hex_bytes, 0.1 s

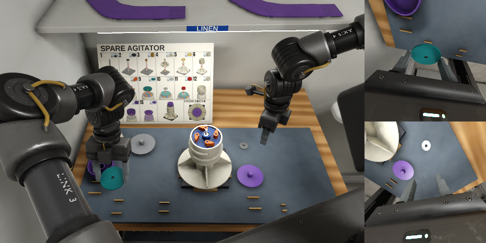R 248 681 582, 0 100 0, 51 0 86, 49. L -215 691 443, -5 95 -32, 100 3 -8, 68. Base. Camera 814, -2 73 69, 100 2 0

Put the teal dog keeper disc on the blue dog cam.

8008008008008008008EA81192B73579C7CB6F1750800800800
